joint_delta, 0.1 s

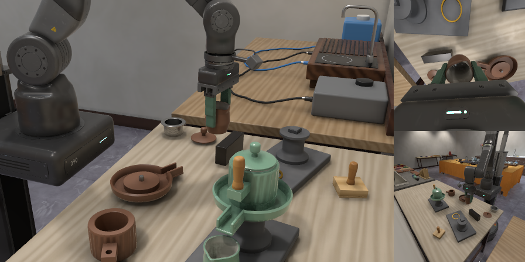R joints -19 33 101 0 46 30, 476 73 939, 0 0 -100, -19 -98 0, 56. Torso joints 482. Base. Camera 740 -809 1310, -31 86 -40, 94 34 1

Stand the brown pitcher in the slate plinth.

R516522446501532649490 B500500500
